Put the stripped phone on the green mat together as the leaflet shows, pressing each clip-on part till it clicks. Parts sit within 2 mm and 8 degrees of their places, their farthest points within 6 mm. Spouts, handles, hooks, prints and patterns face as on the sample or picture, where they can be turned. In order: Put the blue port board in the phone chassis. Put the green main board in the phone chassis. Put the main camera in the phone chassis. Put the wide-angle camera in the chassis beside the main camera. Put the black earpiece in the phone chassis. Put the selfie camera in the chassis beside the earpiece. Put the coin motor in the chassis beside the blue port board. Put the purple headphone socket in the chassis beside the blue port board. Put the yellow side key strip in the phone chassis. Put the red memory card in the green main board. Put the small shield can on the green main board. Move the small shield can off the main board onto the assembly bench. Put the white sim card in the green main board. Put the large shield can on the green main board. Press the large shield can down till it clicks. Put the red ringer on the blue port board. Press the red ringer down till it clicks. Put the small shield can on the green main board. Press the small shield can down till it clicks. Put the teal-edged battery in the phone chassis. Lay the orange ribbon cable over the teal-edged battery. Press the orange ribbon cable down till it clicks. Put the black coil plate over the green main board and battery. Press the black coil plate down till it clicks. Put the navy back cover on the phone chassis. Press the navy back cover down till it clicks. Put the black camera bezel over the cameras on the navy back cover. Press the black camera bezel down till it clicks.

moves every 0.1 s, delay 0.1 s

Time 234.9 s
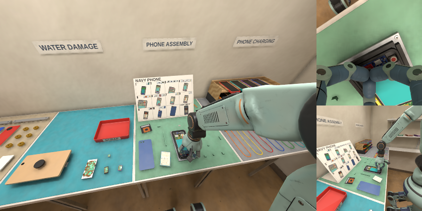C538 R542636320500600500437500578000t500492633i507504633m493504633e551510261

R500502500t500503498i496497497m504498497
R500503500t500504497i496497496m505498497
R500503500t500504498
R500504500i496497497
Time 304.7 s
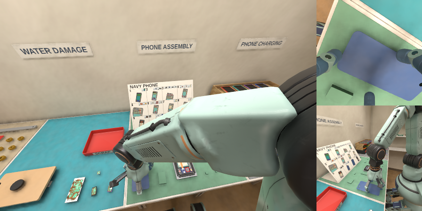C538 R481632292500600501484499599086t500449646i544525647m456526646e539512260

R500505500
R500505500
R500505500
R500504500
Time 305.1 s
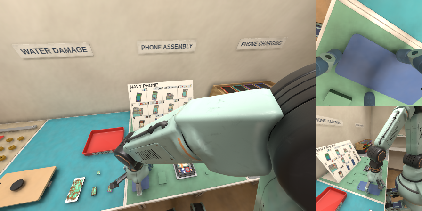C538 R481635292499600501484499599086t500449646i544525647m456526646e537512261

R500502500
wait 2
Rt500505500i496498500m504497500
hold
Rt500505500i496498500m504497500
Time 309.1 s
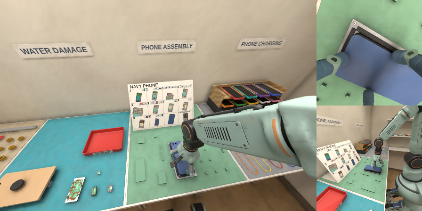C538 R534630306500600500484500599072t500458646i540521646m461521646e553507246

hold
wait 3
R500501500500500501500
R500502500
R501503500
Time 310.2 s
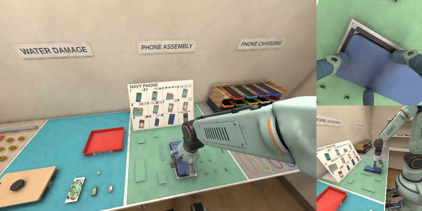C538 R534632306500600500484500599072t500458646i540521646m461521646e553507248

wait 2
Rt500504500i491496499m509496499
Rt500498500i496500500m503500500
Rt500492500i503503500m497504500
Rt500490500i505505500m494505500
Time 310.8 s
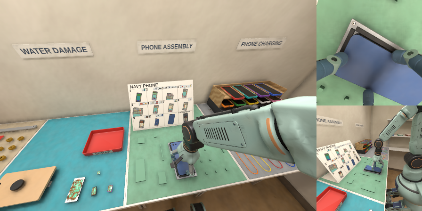C538 R534632306500600500484500599072t500457646i540521647m461521646e553507248

Ri506505500m494505500
Ri504503500
hold
hold
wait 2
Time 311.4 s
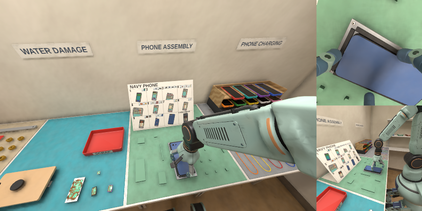C538 R534632306500600500484500599088t500448646i545526647m455526646e553507248

R500498500
R500496500
R500494500
R500492500
hold
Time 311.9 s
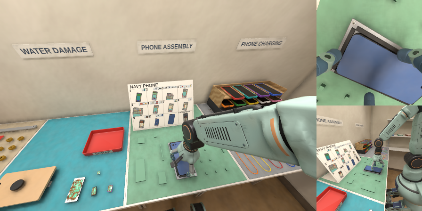C538 R534630306500600500484500599088t500448646i545526647m455526646e554507246

hold
hold
R500500502t500506500i495497500m505497500
R499501505t500512500i490494500m510494500
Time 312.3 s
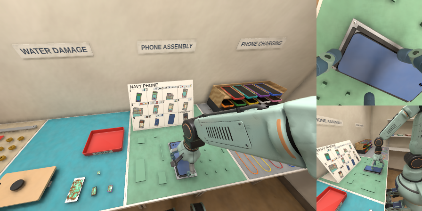C538 R534629306500600500484500599088t500448646i545526647m455526646e554507246

R499502507t500512500i490494500m510494500
R499503509t500512500i490494500m510494500
R498503511500501500500t500505499i493496499m507496499
R498504512t500521493i474485490m526485490
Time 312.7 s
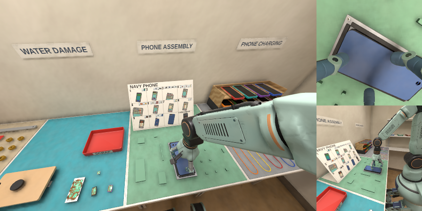C538 R533630310500600500485500599061t500463646i534519647m466520647e552508250

R498503512500500500500t500503499i495497499m504497499
R498503510t500520494i477487490m523487490
R499502508t500492504i510506505m490506505
R499502505i510506504
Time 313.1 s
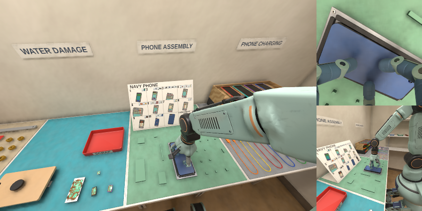C538 R532631314500600500485500599023t500478642i516509641m484509641e551509255

R500501503
R500500501
hold
hold
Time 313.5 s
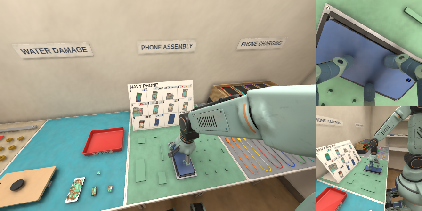C538 R532631316500600500485500599051t500466647i529517646m471517647e551509255

R500501500
R500502500
R500502500500499500500
R500502500
hold
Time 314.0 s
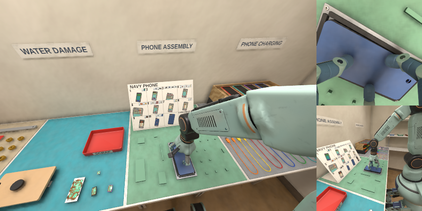C538 R532632316500600500484500599052t500466647i529517647m471517647e551509256

hold
R500501500500501500500
R500501500500502500500
hold
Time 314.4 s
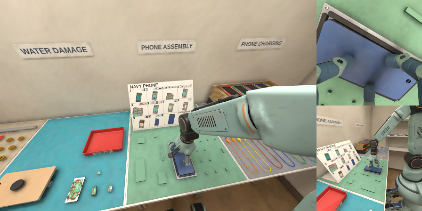C538 R532632316500600500485500599052t500466647i530517647m471517647e551509256

hold
hold
R500501499500501500500
R500501499500502500500
R500501500499502500500
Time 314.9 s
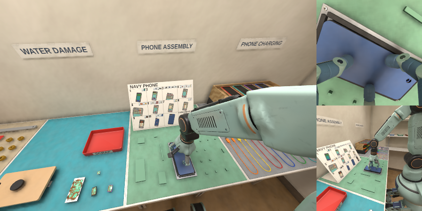C538 R532632316500600501487499599052t500466647i530517647m471517647e551509255

hold
Rm499500500
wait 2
R500502499
R500504499
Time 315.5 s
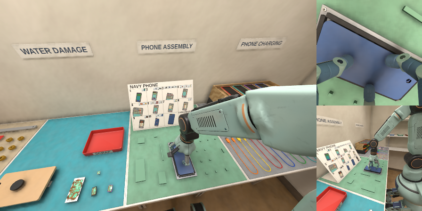C538 R532632316500600500488500599052t500466647i529517646m471517646e551509256

R500505499
R500506499
R500507500i500501501
R500508500
R500508499
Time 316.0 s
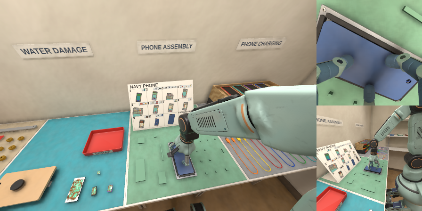C538 R532633316500600500488500599052t500466647i529517646m470517646e551509256

hold
Rm500500501
hold
R500507500
R500502499
R500496499m500500502
R500490500
R500487500m501500500
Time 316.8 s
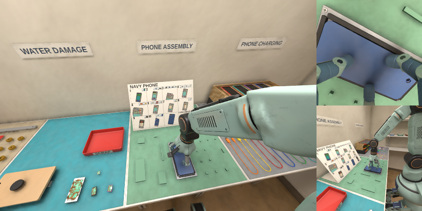C538 R532631315500600500488500599053t500466647i530518647m470517648e551509254

R500492500i500499500
Rm500500499
R500500500
hold
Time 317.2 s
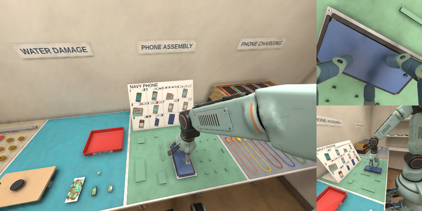C538 R532628315500600500488500599052t500466647i530517647m471517647e551508253

hold
Rt500493502i506503502m494503502
Rt500478504i519511503m481511504
Rt500463502i533519502m467519502
Rt500464499i535520498m465520498
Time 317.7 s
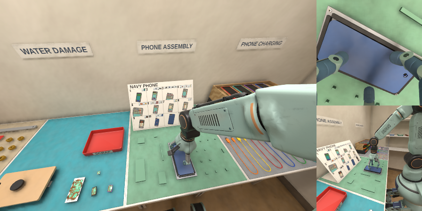C538 R532628315500600500488500599092t500445651i547527651m453527651e552508253

Rt500473496i524514496
Ri512507496m488507496
hold
hold
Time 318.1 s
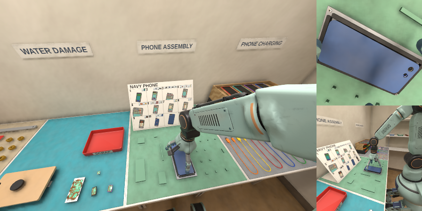C538 R532628315500600500488500599142t500419647i570540647m430540647e552508253

hold
R506496505t500506500i495497500m505497500
R513492511t500513500i490494500m511494500
R523493518499500500500i490494500m510494500
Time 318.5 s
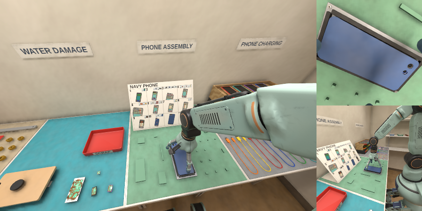C538 R535627317500600500488500599135t500424647i566538647m435538647e552508253

R531496525t500509500i491495500m510495500
R534498528498500499500t500506500i491495500m510495500
R534498528t500505500i490495500m510494500
R535499527499500499500t500505500i491495500m510494500
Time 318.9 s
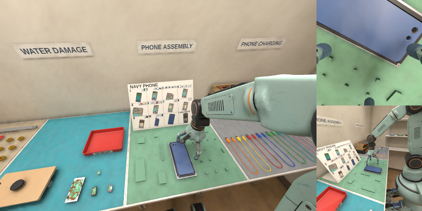C538 R547625327500600497488503599113t500434647i556532647m446532647e551510259

R535499527499499499500t500506500i491495500m510494500
R535499528499499499500t500507500i491494500m510494500
R535499528499500499500t500508500i490494500m510494499
R535499528499500499500t500509499i490494497m510494494
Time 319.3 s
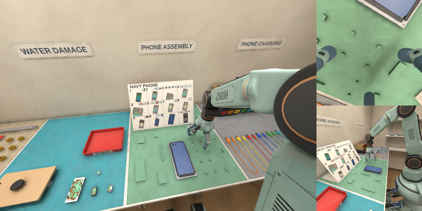C538 R563625339500600495487505599090t500442647i545526647m457525647e554513269

R534499528499500500500t500509500i490494493m510494490
R535499528499500500500t500509500i490494489m511494488
R534499528499500499500t500511495i490495488m504498494
R527499532499500499500t500512491i496498494m503498495
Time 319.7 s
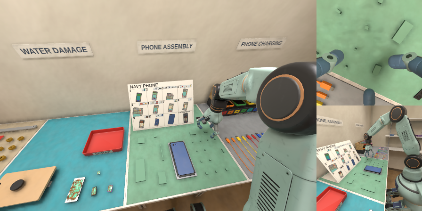C538 R580624353500600493487507599059t500455646i530517636m472516635e560521283

R519499537499500499500t500511488i497498496m502499497
R509500542t500513492i496498497m505497497
R499501544t500518495i483490489m517490490
R491502544t500499501i499500500m500500501
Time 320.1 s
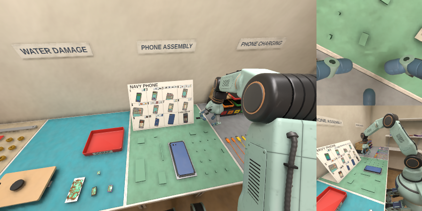C538 R585624368501600491487509599044t500469635i525515632m475515632e564528293

R487505540t500496498i504502502m496502502
R485516531t500494498
R487526521
R492527510
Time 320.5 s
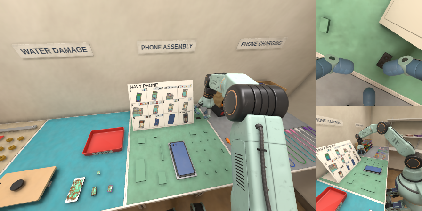C538 R579630384501600491487509599044t500469633i526515632m474515633e564543308

R497522503
R500513500
R500504499
hold
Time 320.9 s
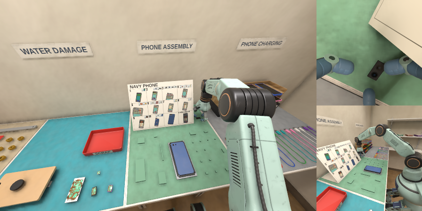C538 R578637385501600491487509599045t500469633i526515632m474515633e563545309

hold
R500500500501500500500
R499501499505500501500
R498501498508500501500
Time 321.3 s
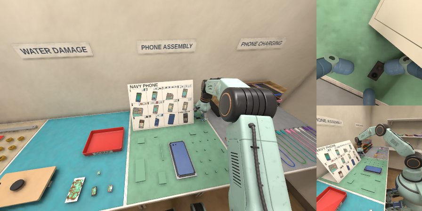C538 R578637385500600495487505599045t500469633i526515632m474515633e563543308

R499502498506500501500
R500504499
R500506500
R500505500
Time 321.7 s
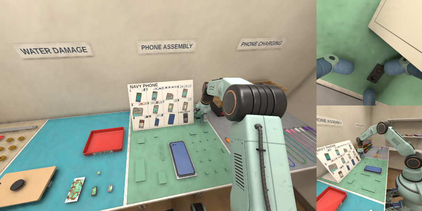C538 R577638385500600500487500599045t500469633i526515632m474515633e563541306

R500505500
R500505500
R500504500
R500503500
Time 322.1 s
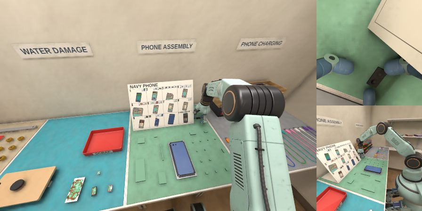C538 R577640385500600500487500599045t500469633i526515632m474515633e563542307

hold
hold
Rt500502500i496498499m504498499
R500501500t500505498i492495496m508495496
Rt500505498i491495496m509495496
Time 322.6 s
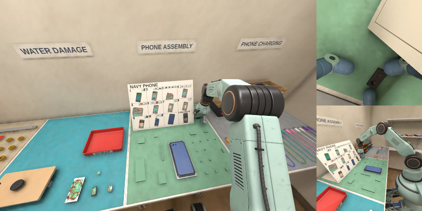C538 R577641385500600500487500599039t500471632i523513631m477513631e563542307

Rt500506498i493496498m508496498
Rt500503499m507498498
Rt500501500i494499499
Ri494499498m506499498
hold
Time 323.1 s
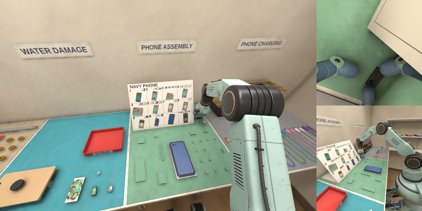C538 R577641385500600500487500599034t500476631i523511631m477511632e563542307

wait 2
Rm505499498
Rt500499500i495500498
Rm505500498
hold
Ri495500499
hold
Ri496500499m504500499
R500499500
R500497500
R500492500
R500483500
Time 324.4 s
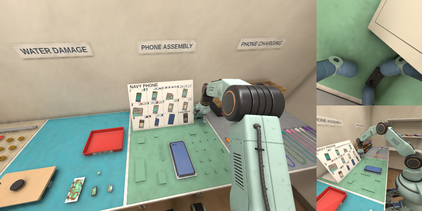C538 R577639385500600500487500599035t500475631i523511632m477511632e563541306

R503475498
R513471492
R522473483
R524483471
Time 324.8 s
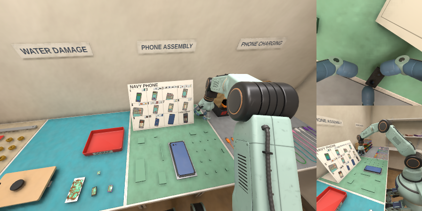C538 R582628381500600500487500599035t500475631i523511632m477511632e564535301

R522492460
R515497454
R508499452
R502500452
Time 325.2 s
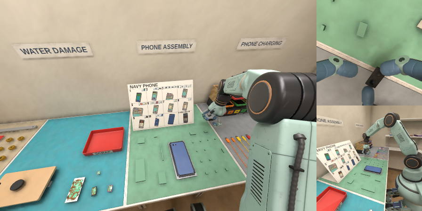C538 R589626362499600501487499599035t500475631i523511632m477511632e564524288

R494501455
R477501465
R462501474
R455501481499499500500
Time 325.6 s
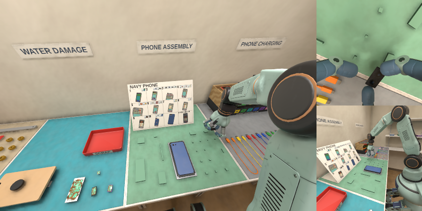C538 R580626346500600501487499599035t500475631i523511632m477511632e559516276

R454501485
R453501486
R453502486
R453502485500499500500
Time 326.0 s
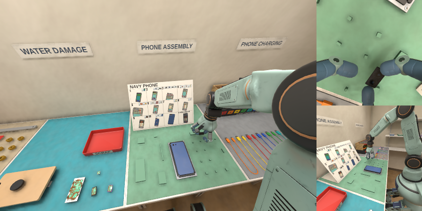C538 R562627340500600500486500599035t500475631i523511632m477511632e555514271

R454501485
R454501486
R453502486
R454504486
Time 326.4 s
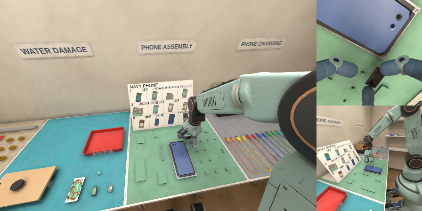C538 R542627334501600501485500599035t500475631i523511632m477511632e551512265

R459507487499499501500
R471514491
R484517495
R494511499
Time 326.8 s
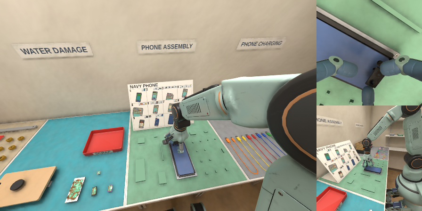C538 R527632329501600500485500599035t500475631i523511632m477511632e548512266

hold
hold
hold
R500500500
hold
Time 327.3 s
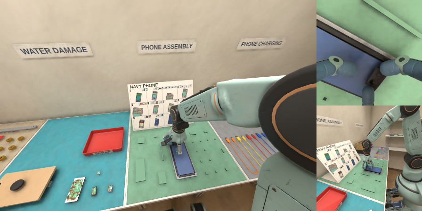C538 R526633329500600500485500599035t500475631i523511632m477511632e547513268

hold
R500501500
R500503500501498500500
R500504500501496500500
R500504500
R501503500
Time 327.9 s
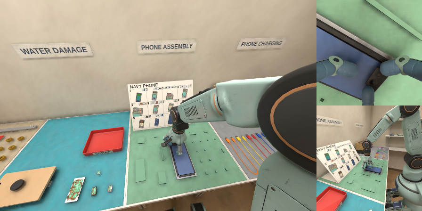C538 R526635329500600501481499598035t500475631i523511632m477511632e547513268

hold
R500500500
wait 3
Rt500499501i498501499m502501499
Rt500497501i500502500m500502500
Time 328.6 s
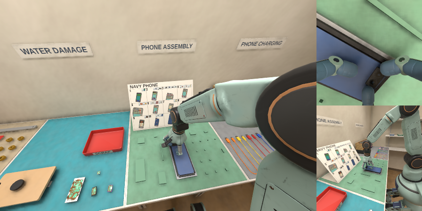C538 R526635329500600501481499598035t500475631i523511632m477511632e547513268

Rt500497502i502503501m498503501
Rt500497501
hold
hold
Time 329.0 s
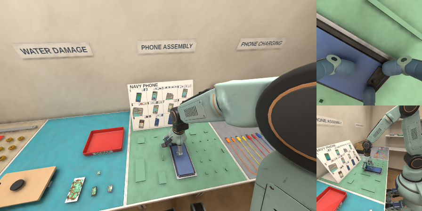C538 R526635329500600501481499598041t500471632i525514633m476514633e547513268

hold
R500498500
R500496500
R500493500
R500492500
